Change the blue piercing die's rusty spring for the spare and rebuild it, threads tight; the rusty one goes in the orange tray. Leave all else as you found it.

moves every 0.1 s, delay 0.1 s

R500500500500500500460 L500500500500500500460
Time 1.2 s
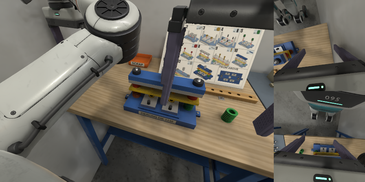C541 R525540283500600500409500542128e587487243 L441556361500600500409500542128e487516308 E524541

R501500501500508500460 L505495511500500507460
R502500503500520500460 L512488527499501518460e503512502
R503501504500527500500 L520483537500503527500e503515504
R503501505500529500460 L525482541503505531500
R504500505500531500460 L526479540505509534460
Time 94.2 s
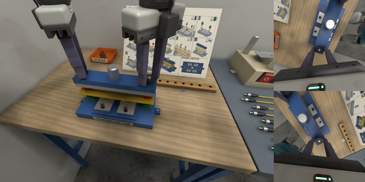C544 R505557319500600500563500578042e575495291 L454556328500600500548500412042e398499279 E497545

R500500500500446500500 L500500501500445500500
R500501500500446500500 L500500500500446500500e503488493
R500501500500446500500 L500500500500446500500
R500500499500446500500 L500500500500446500500
R500500500500446500500e499510506 L500500500500446500500
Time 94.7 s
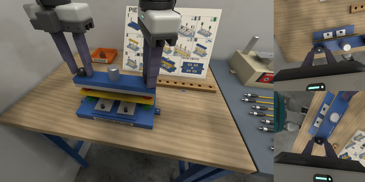C544 R505557318499600500464500593042e576503296 L454557329500600500600500498042e400494276 E497545

R500500500500446499500 L500500500500446500500e507486492
R500500500500446499500 L500500500500446501500
R500500500500446500500 L500499500500446501500
R501500500500446500500e500504502 L500500500500446500500
R500500500500446500500e500498499 L500500500500446500500e506492494
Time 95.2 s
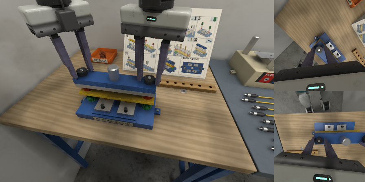C545 R505557318500600500401500516042e576507298 L454557328500600500552500585042e404487272 E497545

R500500500500446500500e499500500 L500500500500446500500e505495496
R500500500500446500500e499499500 L500500500500446500500
R500500500500449500478 L500500500500449500478
R500500500500465500500 L500499500500465500500
R500501500500483500500e499502501 L500500500500483500500
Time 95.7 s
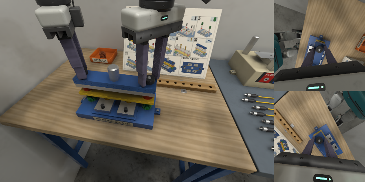C544 R505557319500600500427500431042e575509299 L454557329500600500464500593042e408483269 E497545

R500500500500494500500
hold
hold
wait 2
R500500500500523500500 L500499500500523500500
R500500500500546500500e501489495 L500500500500546500500
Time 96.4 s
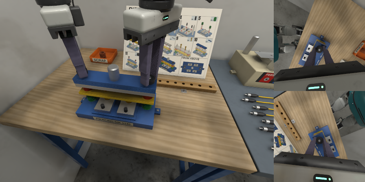C545 R505557318500600500428500431029e576508299 L454557328500600500464500593030e407483270 E497545

R500500500500554500500 L500500500500553500500
R500500500500554500500 L500500500500554500500
R500500500500554500500e499488493 L500500500500554500500
R499500500500554500500 L500500501500554500500
R499500500500554500500 L500500501500554500500
